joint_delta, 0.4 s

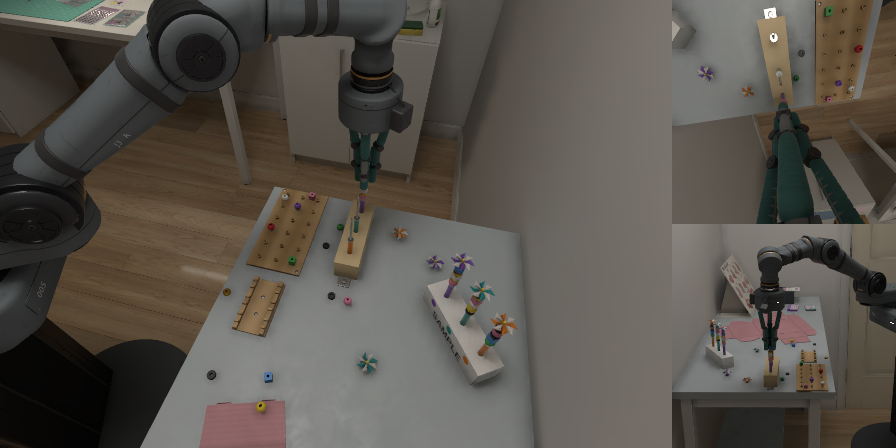R joints -7 -7 51 49 -29 95 66, 688 136 144, 2 0 -100, -98 -18 -2, 13. Torso joints 692. Base. Camera 536 -385 647, 12 63 -77, 99 -17 1

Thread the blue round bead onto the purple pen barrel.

R501499500508506488504487
